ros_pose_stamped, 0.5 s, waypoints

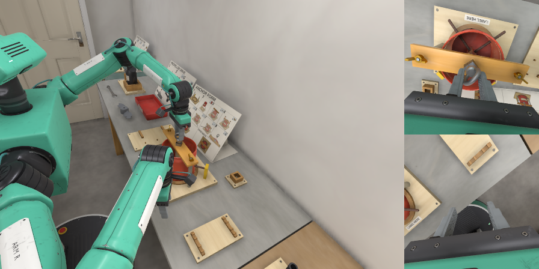R 431 -338 173, 10 -3 -99, -41 -91 -1, 59. L 571 -53 228, 0 0 -100, -11 99 0, 27. Base. Camera 322 -752 768, 37 72 -58, 91 -40 8
right_pose: {position: {x: 0.4309, y: -0.3380, z: 0.1729}, orientation: {x: 0.976, y: -0.211, z: 0.052, w: 0.006}}
right_gripper: {position: 0.0590}
left_pose: {position: {x: 0.5711, y: -0.0531, z: 0.2276}, orientation: {x: 0.057, y: -0.998, z: -0.001, w: 0.000}}
left_gripper: {position: 0.0273}
base: {forward: 0.0000, left: 0.0000, turn_left: 0.000}

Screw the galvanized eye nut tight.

right_pose: {position: {x: 0.4313, y: -0.3379, z: 0.1726}, orientation: {x: 0.976, y: -0.212, z: 0.052, w: 0.006}}
left_pose: {position: {x: 0.5713, y: -0.0540, z: 0.2268}, orientation: {x: -0.473, y: -0.881, z: -0.001, w: 0.001}}
left_gripper: {position: 0.0103}
base: {forward: -0.0001, left: 0.0000, turn_left: 0.000}
